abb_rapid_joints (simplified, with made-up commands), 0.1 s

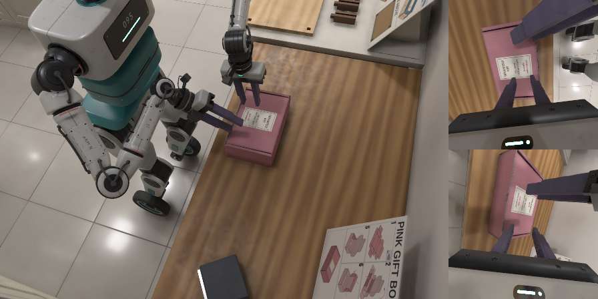R joints 44 32 -73 131 6 -88 -20, 463 -51 138, 74 19 -65, 64 12 76, 51. L joints 84 22 -89 95 77 -88 -11, 479 57 137, 12 0 -99, -99 -9 -12, 38. Torso joints 384. Base. Camera 779 -613 1133, -27 41 -87, 92 39 -10
T_ROB_R: MoveAbsJ [43.9,32.1,-73.3,130.7,6.4,-88.1,-20.5], v10, fine, tool0;
T_ROB_R: g_MoveTo 50.5;
T_ROB_L: MoveAbsJ [83.8,21.9,-88.5,95.5,77.5,-88.0,-11.1], v10, fine, tool0;
T_ROB_L: g_MoveTo 38.4;
Set_torso [384.3];
Set_base [0.0,0.0,0.0];

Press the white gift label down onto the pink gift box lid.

T_ROB_R: MoveAbsJ [47.8,39.3,-66.5,132.0,22.7,-86.7,-22.8], v300, fine, tool0;
T_ROB_R: g_MoveTo 52.6;
T_ROB_L: MoveAbsJ [85.4,29.4,-88.6,100.8,78.5,-88.0,-10.6], v300, fine, tool0;
T_ROB_L: g_MoveTo 51.1;
Set_base [0.1,0.0,0.0];
